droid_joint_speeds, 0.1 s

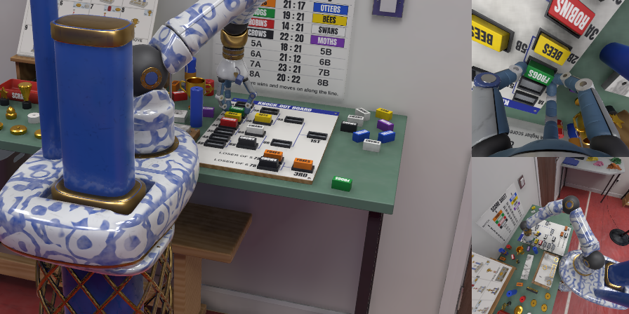R joints -134 -55 -126 99 -54 54 -58, 542 -70 38, 2 2 -100, 4 100 2, 31, tips 0 -49 147, 8 7 146, -8 7 146. Torso joints 584. Base. Camera -1269 -551 764, 88 22 -43, 26 -96 4

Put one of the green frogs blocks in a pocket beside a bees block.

[0.00, 0.00, 0.00, 0.00, 0.00, 0.00, 0.00, 0.89, 0.000, 0.000, 0.000, 0.000, 0.000, 0.000, 0.000, 0.000, 0.000, 0.000, 0.000, 0.000, 0.00]
